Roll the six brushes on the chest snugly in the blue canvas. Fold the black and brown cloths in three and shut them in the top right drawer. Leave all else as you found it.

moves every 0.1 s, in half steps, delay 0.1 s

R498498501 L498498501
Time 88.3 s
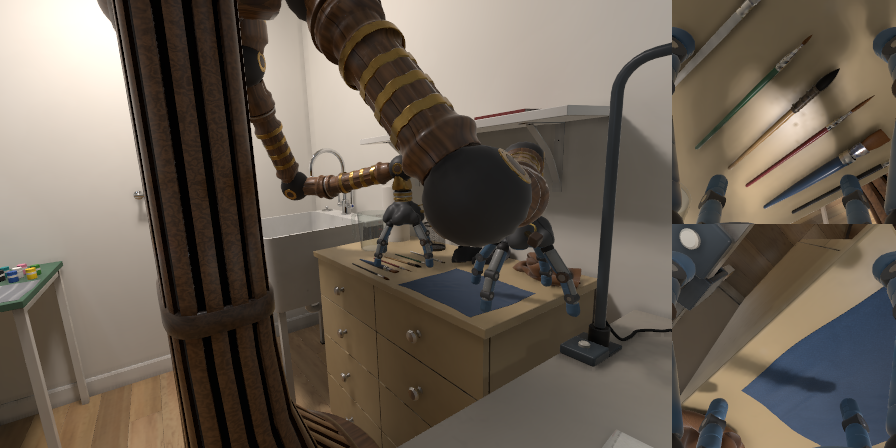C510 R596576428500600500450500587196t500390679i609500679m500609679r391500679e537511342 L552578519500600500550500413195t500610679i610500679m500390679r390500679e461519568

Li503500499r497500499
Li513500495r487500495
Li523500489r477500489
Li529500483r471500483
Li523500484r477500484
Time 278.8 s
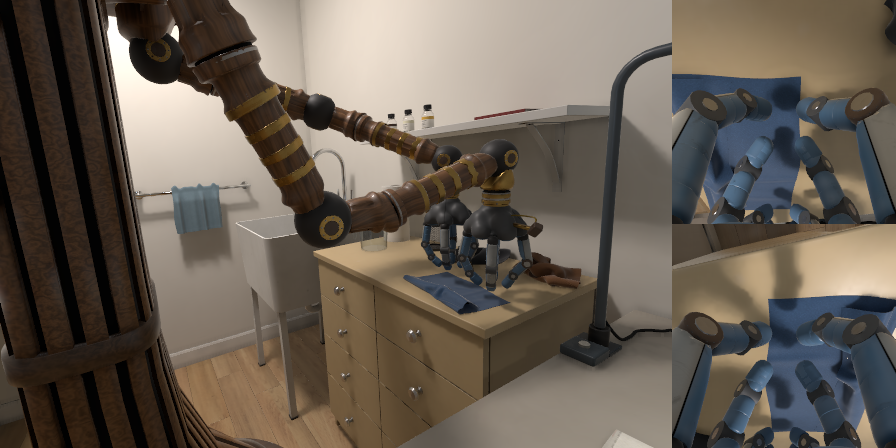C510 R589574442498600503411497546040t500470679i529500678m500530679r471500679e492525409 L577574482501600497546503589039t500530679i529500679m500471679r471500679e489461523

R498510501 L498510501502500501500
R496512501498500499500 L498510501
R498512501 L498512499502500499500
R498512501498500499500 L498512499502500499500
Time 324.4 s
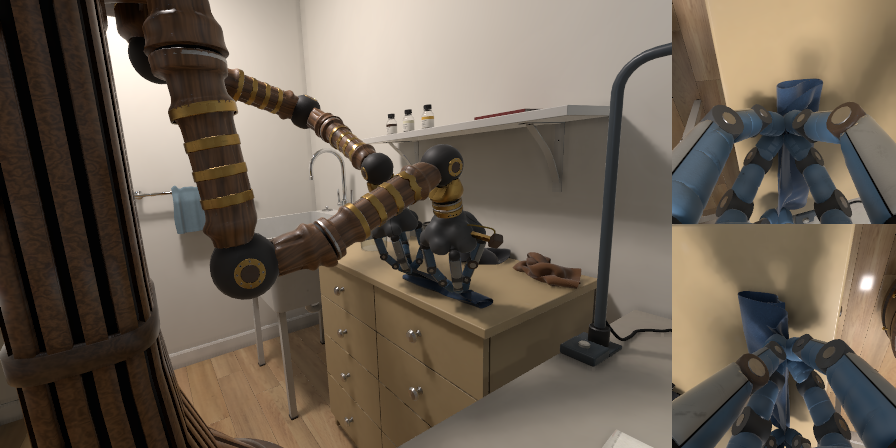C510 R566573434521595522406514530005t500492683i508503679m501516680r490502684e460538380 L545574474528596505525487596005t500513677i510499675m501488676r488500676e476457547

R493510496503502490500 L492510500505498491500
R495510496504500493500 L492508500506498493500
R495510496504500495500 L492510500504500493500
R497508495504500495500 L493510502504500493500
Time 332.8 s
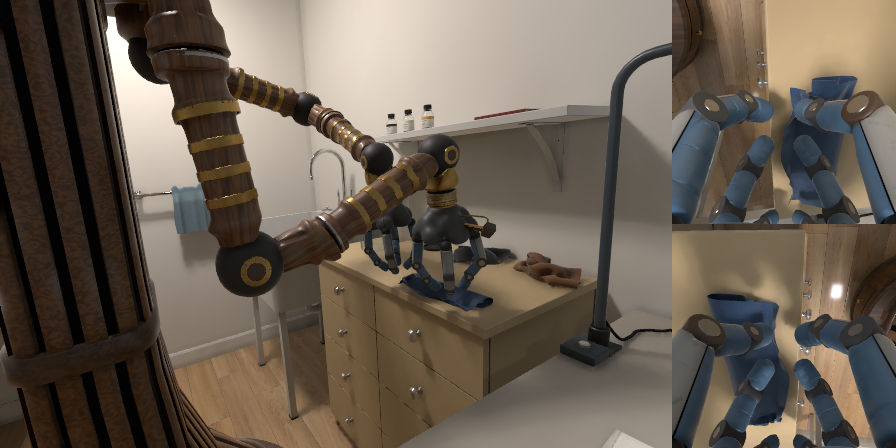C510 R559569430510599510404507528036t500472679i527500679m500528679r473500679e463537384 L537569469514599504527493596035t500527679i528500679m500472679r472500679e478454546

hold
L498498499
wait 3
R501494496t500495500i505500500m500505500r495500500 Lt500505500i505500500m500495500r495500500
R504492493502500501500t500490500i511500500m500511500r489500500 Lt500511500i511500500m500489500r489500500
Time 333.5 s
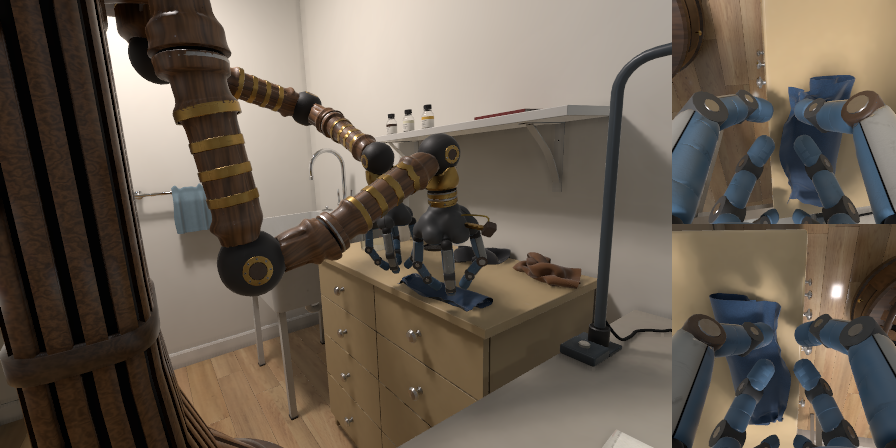C510 R560568429510599510404507528041t500470679i530500679m500530679r470500679e463537384 L537569469514599504527493596040t500530679i530500679m500470679r470500679e478454546

R507490490t500485500i516500500m500515500r484500500 Lt500516500i516500500m500484500r485500500
R510488486502500499500t500483500i518500500m500518500r482500500 Lt500517500i518500500m500482500r482500500
R513484483502500499500t500483500i518500500m500518500r482500500 Lt500517499i518500500m500481500r482500500
R516482482504500501500 Lt500514499i515500500m500484500r484500500
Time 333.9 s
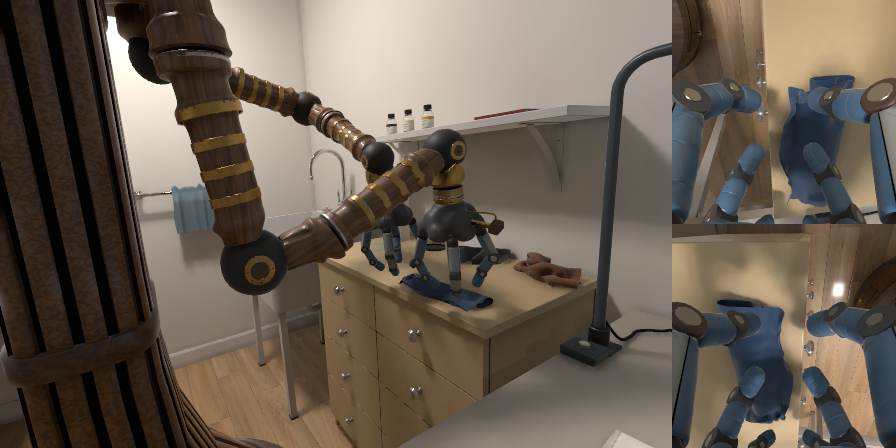C510 R562566426511599512404507529077t500451679i548500679m500547679r452500679e464537385 L537569469514599504527493596077t500549679i548500679m500452679r452500679e478454546

R518482480504500501500 L502496501t500509500i510500500m500490500
R519482477504500499500 L506494500499500502500
R521482477504500499500 L511494499
R523482478504500499500 L515492500499500502500
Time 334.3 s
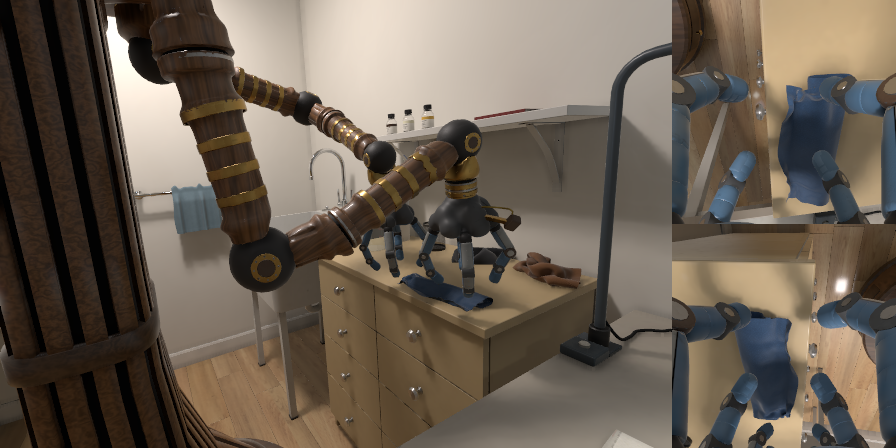C510 R568562421510598516404505529089t500446679i554500679m500554679r446500679e468536386 L539568469512599503527493596096t500558679i557500679m500442679r442500679e478453546

R523484480 L519490499499500504500
R521486479504502501500 L521488498499500504500e513492485
R523486480504502499500 L524490497499500504500e513492483
R525486480e522492519 L524490495499500504500
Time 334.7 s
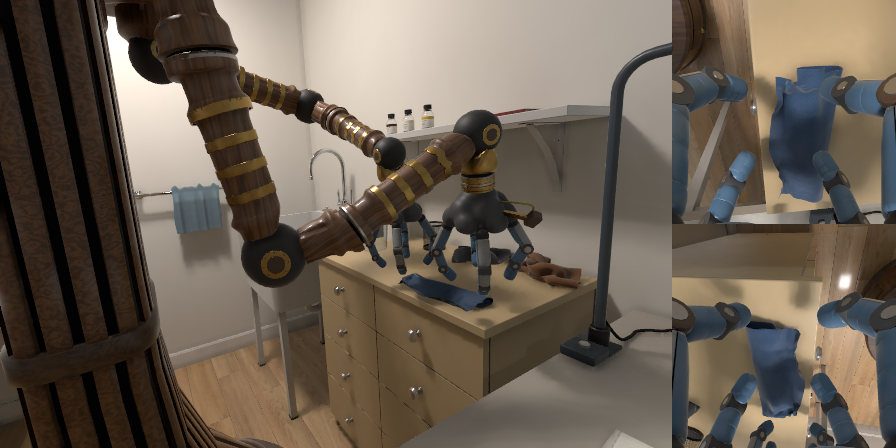C510 R574559417510598518405505529089t500446679i554500679m500554679r446500679e473535388 L544566468509600502527495596096t500558679i558500679m500442679r442500679e481452543

R525488480501500498500 L523492492499500504500
R524488482502500499500 L523492492499500504500
R527488481502500499500 L523494492499500504500
R527486481502500499500 L522496490499500504500
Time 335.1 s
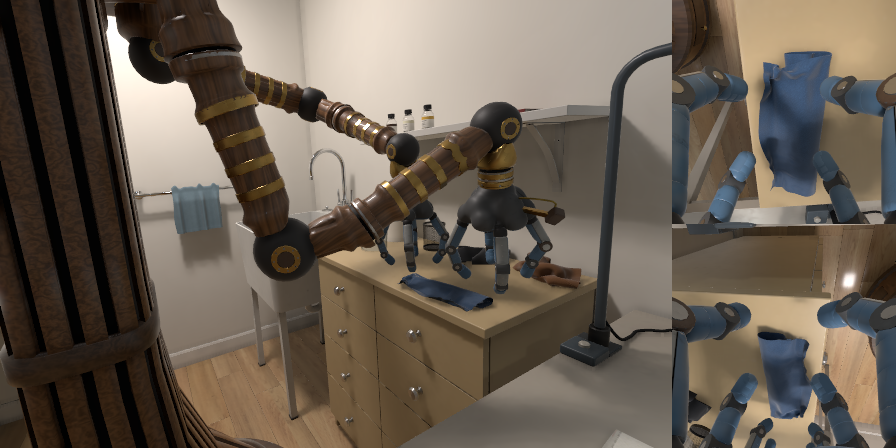C510 R580557412511597520404504529089t500446679i554500679m500554679r446500679e477534391 L550565467505600502528497596096t500558679i558500679m500442679r442500679e483452538

R526488483 L522498490497500503500
R523490486502500499500 L522498488
R520492489 L520500487499500502500
R515494490 L519500487
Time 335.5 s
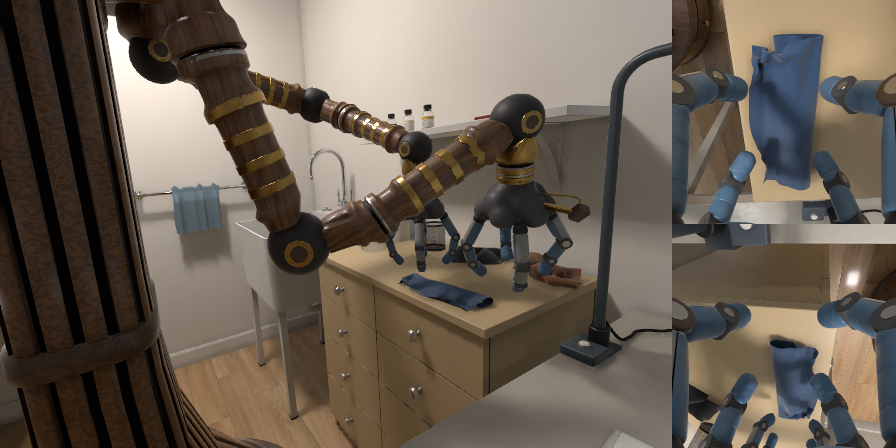C510 R585556409511597522404504529089t500446679i554500679m500554679r446500679e483532393 L555565464503600501528499596096t500558679i558500679m500442679r442500679e486453533

R513494491501502498500 L520500483499500502500
R508496494 L522500483499500502500e516504465
R503496497 L519502485499500502500e516502465
L517502486499500502500
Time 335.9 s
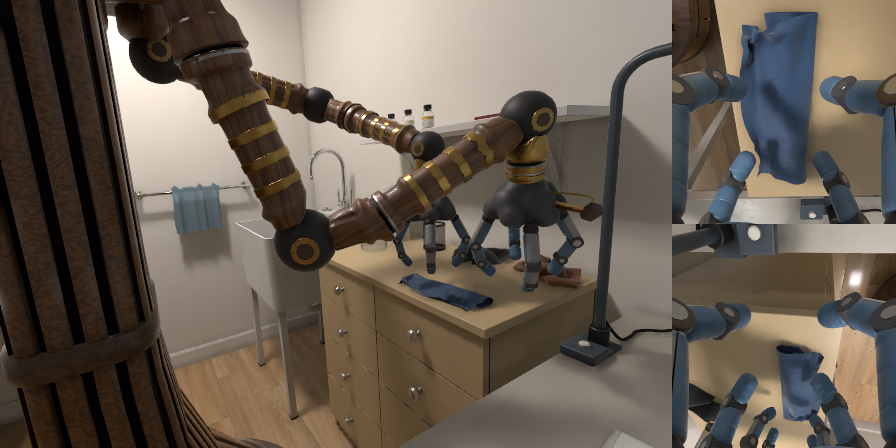C510 R588555408511597522405504530089t500446679i554500679m500554679r446500679e485531394 L560566460501600500528500596096t500558679i558500679m500442679r442500679e489454527

L512502487
L512502489500500500500
L509500490500500500500
R498498501 L506500493
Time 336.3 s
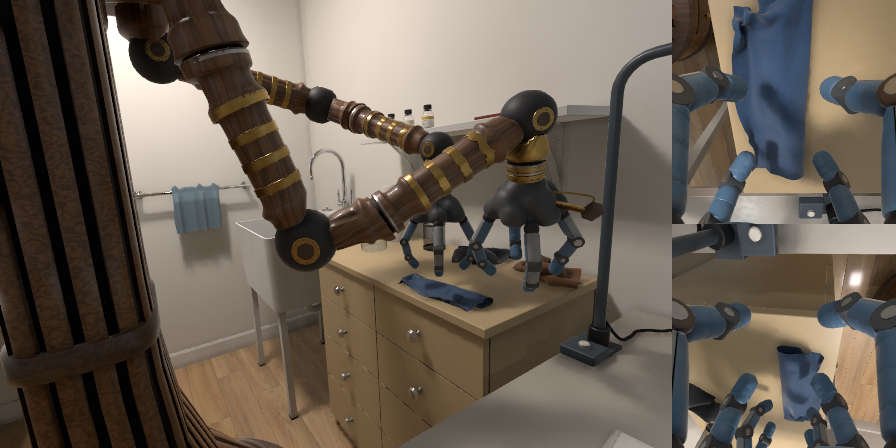C510 R587555408512597522405505530089t500446679i554500679m500554679r446500679e485531394 L562567458500600500528500596096t500558679i558500679m500442679r442500679e491455522

L501500496
hold
hold
L498502499
L498506499
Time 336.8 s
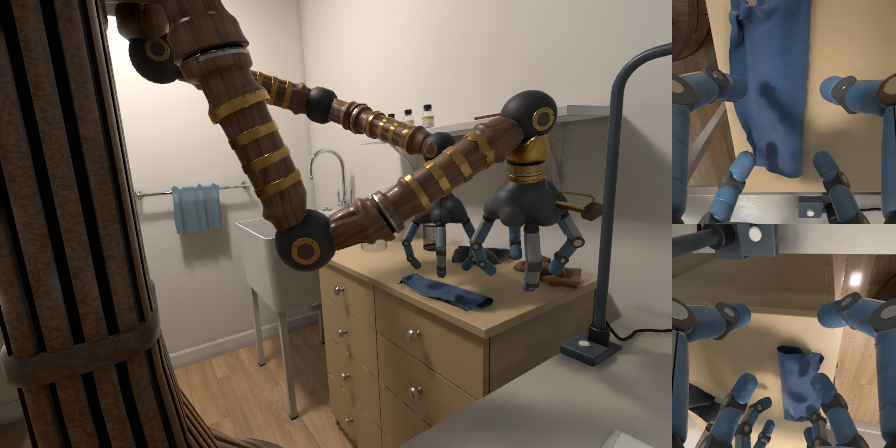C510 R587555408512597522405505530089t500446679i554500679m500554679r446500679e485531394 L563567457500600500528500596096t500558679i558500679m500442679r442500679e491456521

L498512499
L498516501
L498518501
L498520501
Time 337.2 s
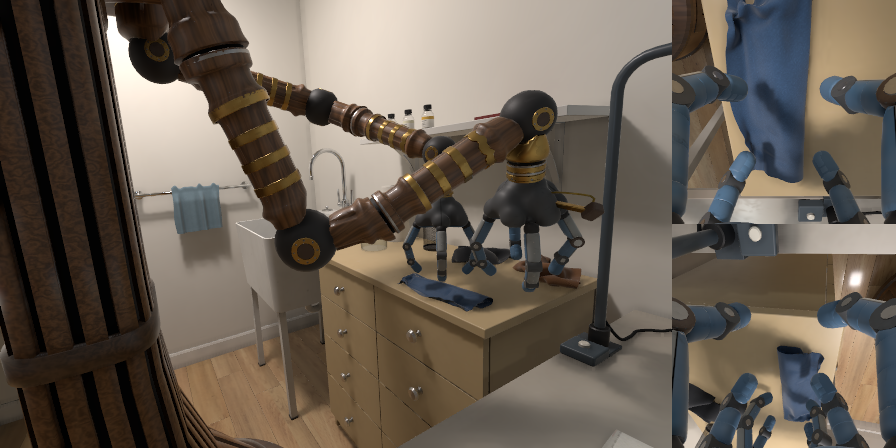C510 R588555408512597522405505530089t500446679i554500679m500554679r446500679e485531394 L563571457500600500528500596096t500558679i558500679m500442679r442500679e491458520

L498520501
L498520499
L500520500
L500520500e503510482
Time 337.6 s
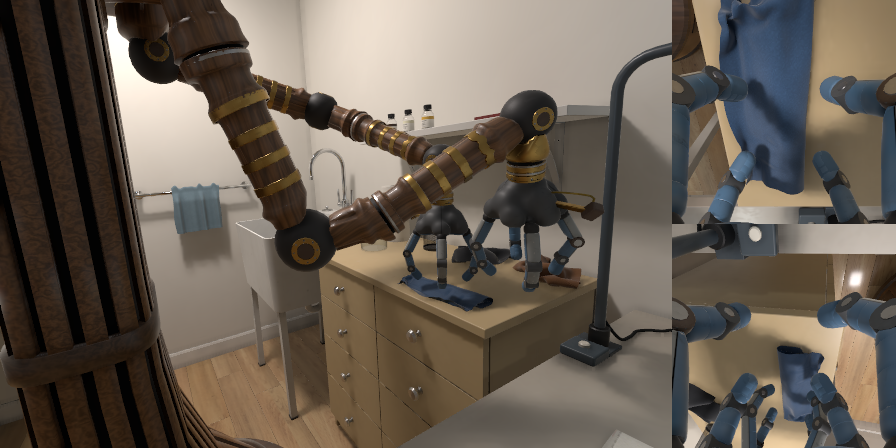C510 R587555408512597522405505530089t500446679i554500679m500554679r446500679e485531394 L564576457500600500528500596096t500558679i558500679m500442679r442500679e490462518

L498518499
L498516501
L498514501
L498508501
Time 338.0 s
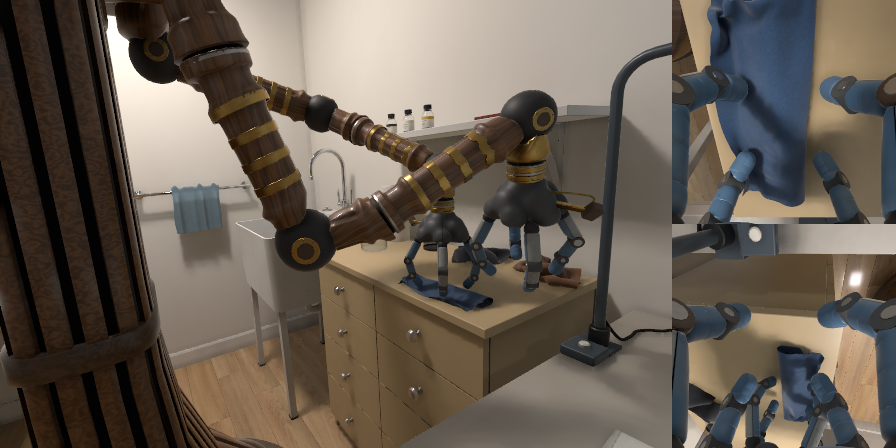C510 R588555408512597522405505530089t500446679i554500679m500554679r446500679e485531394 L564580457500600500528500596096t500558679i558500679m500442679r442500679e490463516

L498504501
hold
hold
hold
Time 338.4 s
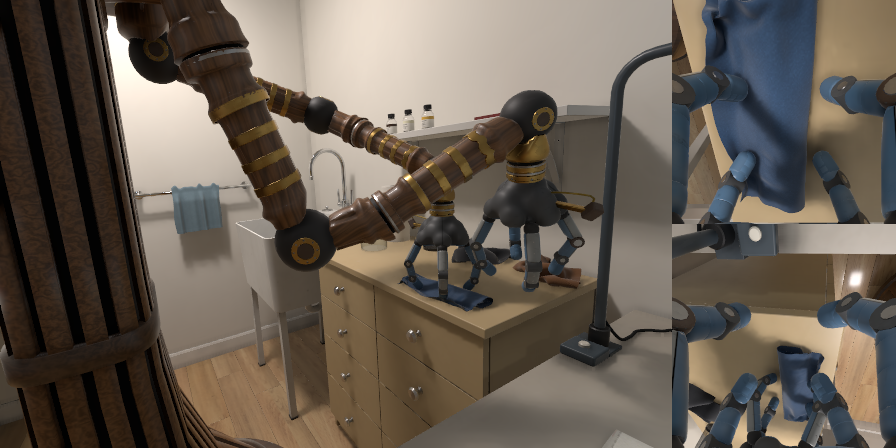C510 R587555408512597522405505530089t500446679i554500679m500554679r446500679e485531394 L564581457500600500528500596095t500557679i558500679m500442679r442500679e490464516

Lt500494500i495500500m500505500r506500500
Lt500488500i489500500m500511500r511500500
Lt500488500i488500500m500512500r512500500
Lt500487500i488500500m500512500r512500500
Lt500488500i488500500m500512500r512500500
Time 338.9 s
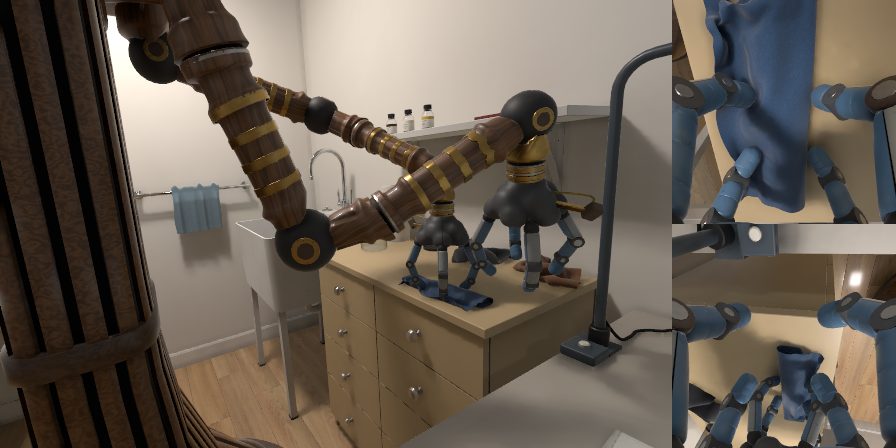C510 R587555408512597522405505530089t500446679i554500679m500554679r446500679e485531394 L564581457500600500528500596066t500542679i544500679m500456679r456500679e490464516

Lt500487500i488500500m500512500r513500500
Lt500487500i488500500m500512500r513500500
Lt500494500i488500500m500512500r512500500
Lt500495500i495500500m500506500r506500500
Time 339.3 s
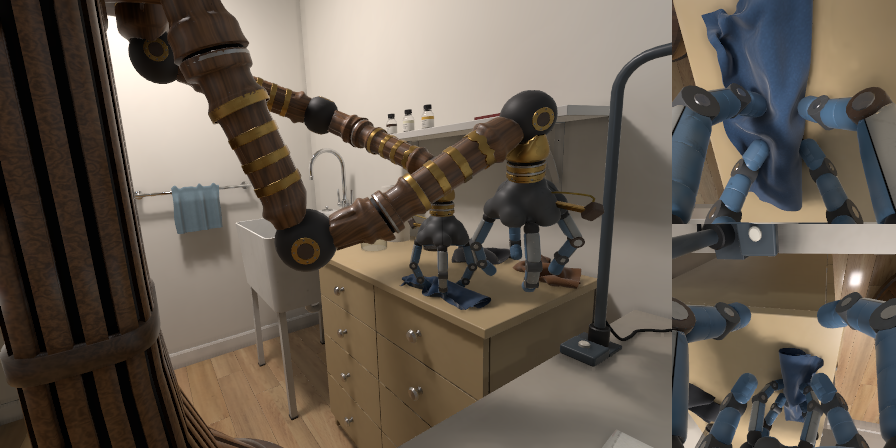C510 R587555408512597522405505530089t500446679i554500679m500554679r446500679e485531394 L564581457500600500528500596040t500529679i531500679m500469679r470500680e490464516

Li494500499m500505499r505500499
Lt500495499i496500498m500505498r505500498
Lt500492497i491500496m500510496r510499495
Li491500496m500510496r510499495
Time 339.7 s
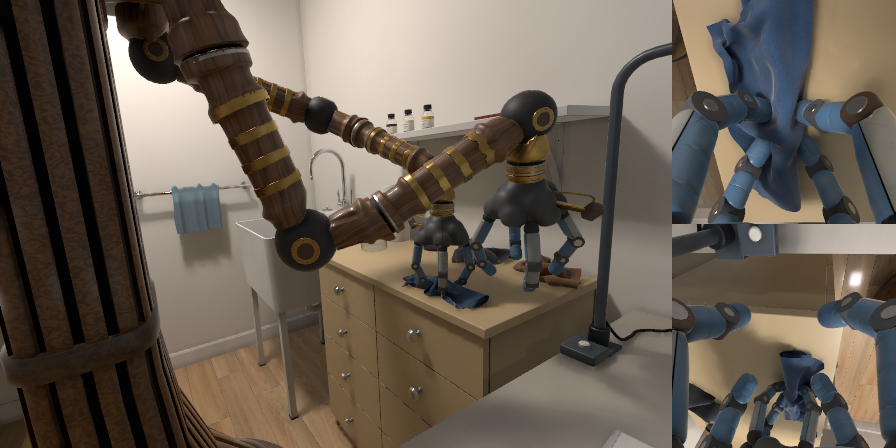C510 R587555408512597522405505530089t500446679i554500679m500554679r446500679e485531394 L564581457500600500528500596031t500524678i526500678m501473678r474501678e490464516

Lt500501500i501500501m499500500r500499500
Lm498498501
Lt500502501
hold
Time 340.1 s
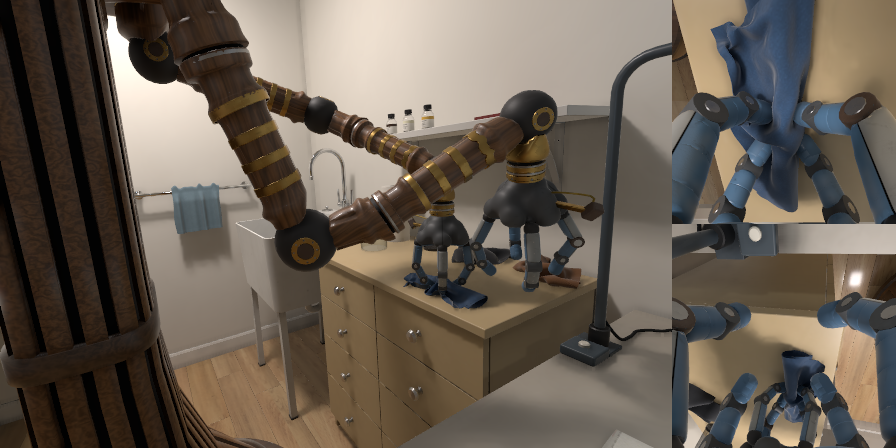C510 R587555408512597522405505530089t500446679i554500679m500554679r446500679e485531394 L564581457500600500528500596032t500525678i527500678m501473678r474501678e490464516

hold
hold
hold
hold
hold
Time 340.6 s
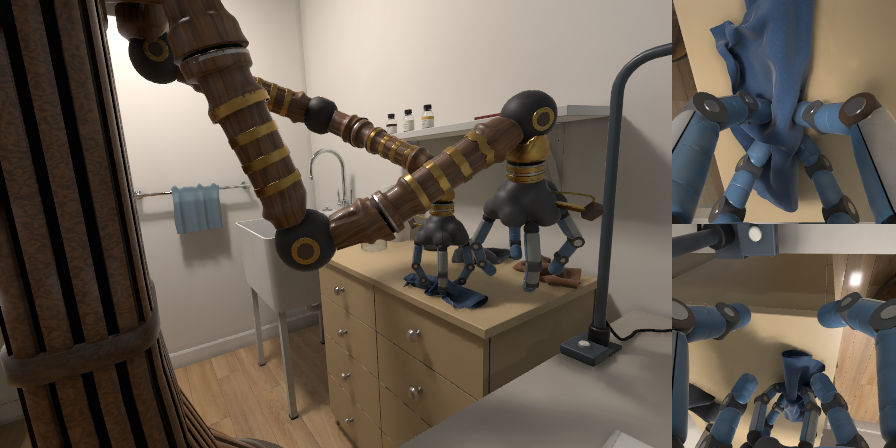C510 R587555408512597522405505530089t500446679i554500679m500554679r446500679e485531394 L564581457500600500528500596032t500524679i527500678m501473679r474501678e490464516

hold
hold
hold
hold
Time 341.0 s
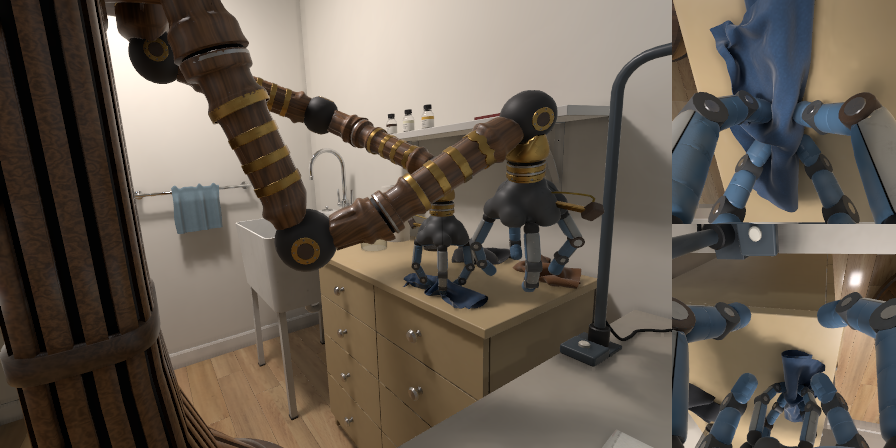C510 R587555408512597522405505530089t500446679i554500679m500554679r446500679e485531394 L564581457500600500528500596032t500524679i527500678m500473679r474501678e490464516

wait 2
Lt500503500i503500500m500497500r497499500
L499498502t500516501i515500501m500485501r485499501
L501498502t500527501i527500501m500473501r472499501
L501498502t500527500i529500500m500471500r470500500
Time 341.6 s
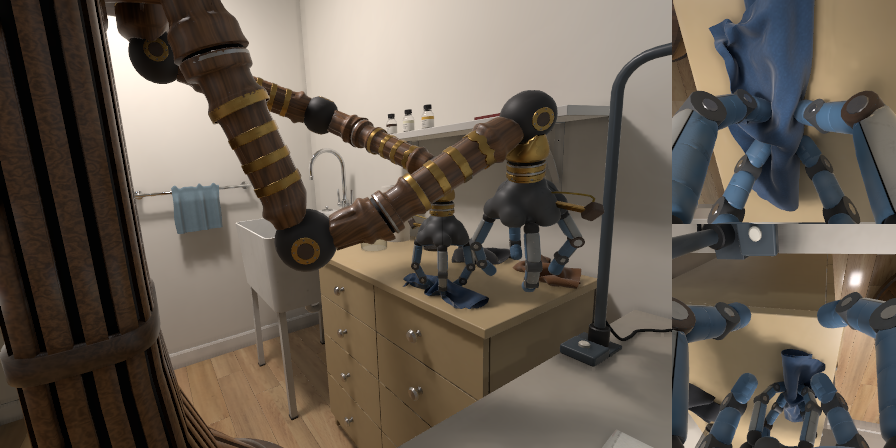C510 R587555408512597522405505530089t500446679i554500679m500554679r446500679e485531394 L564581457500600500528500596060t500540680i540500679m500460679r461500679e490464515

Lt500520500r479500500
L499498502t500510499
L499498502
L499498502
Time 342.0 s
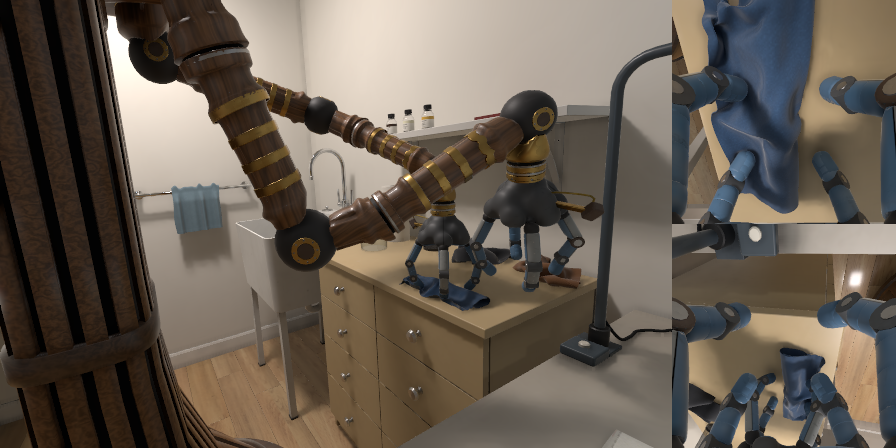C510 R587555408512597522405505530089t500446679i554500679m500554679r446500679e485531394 L565581458500600500528500596099t500559679i560500679m500440679r441500679e490464515

L501498502t500501500
hold
L499498502
L501498502
